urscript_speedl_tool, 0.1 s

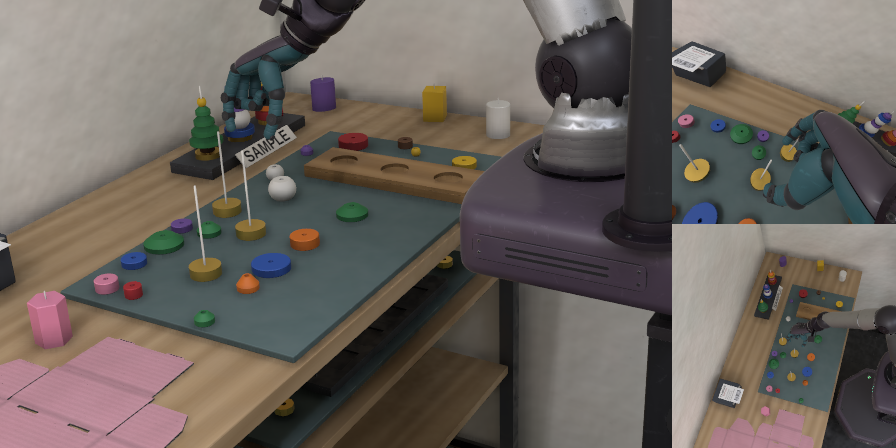R -152 489 1425, -19 94 -26, -79 1 61, 37, tips 15 11 124, 15 83 125, 6 43 74, -10 40 66, -22 39 59. Base. Camera 1504, -3 41 91, 100 7 0

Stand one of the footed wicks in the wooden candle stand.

speedl(in_tool([0.005, 0.009, 0.021, 0.00, 0.00, 0.00]), a=5)
rq_move(156)
set_thumb([0.000, 0.000, 0.000])
set_index([0.000, 0.000, 0.000])
set_middle([0.000, 0.000, 0.000])
set_ring([0.000, 0.000, 0.000])
set_little([0.000, 0.000, 0.000])
set_base([0.000, 0.000, 0.00])
